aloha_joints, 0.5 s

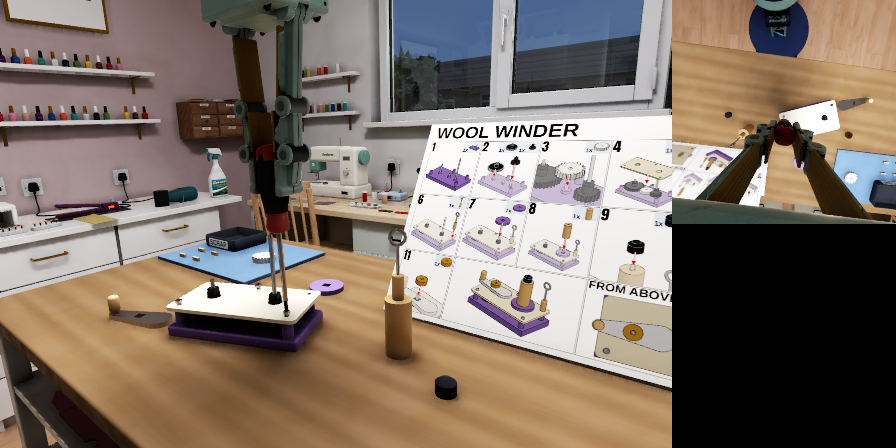R joints -1 21 125 0 34 -168, 604 14 221, -1 0 -100, 18 98 0, 31. Torso joints 160. Base. Camera 208 -296 270, 84 49 -22, 50 -87 -4
[-0.023, 0.374, 2.184, 0.004, 0.589, -2.938, 0.17, 0.160, 0.000, 0.000, 0.000]

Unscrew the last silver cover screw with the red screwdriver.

[-0.026, 0.370, 2.188, 0.008, 0.581, -2.166, 0.00, 0.160, 0.000, 0.000, 0.000]
